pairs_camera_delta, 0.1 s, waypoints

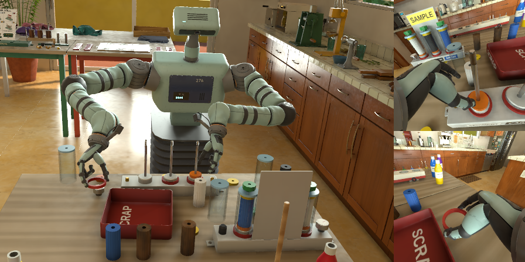R -299 148 1215, 35 92 -18, -77 18 -61, 35, tips 13 6 105, 13 70 105, 6 38 53. L 28 118 1383, -50 86 9, -46 -36 81, 38, tips 13 -4 105, 13 -73 105, 5 -36 62. Base. Camera 1518, 7 -93 -37

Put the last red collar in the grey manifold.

R: position x=+54 y=-75 z=+35 rotation rx=+1.0 ry=-7.5 rz=-3.3 grip=-15 thumb thumb_x=+1 thumb_y=+26 thumb_z=-4 index index_x=+2 index_y=-24 index_z=-4 middle middle_x=+0 middle_y=+0 middle_z=+0 | L: position x=+91 y=-6 z=-24 rotation rx=+0.1 ry=-0.6 rz=-0.2 grip=+1 thumb thumb_x=-1 thumb_y=+0 thumb_z=+0 index index_x=+0 index_y=+0 index_z=+0 middle middle_x=+0 middle_y=+0 middle_z=+0 | base forward=+0 left=+0 turn_left=+0.0
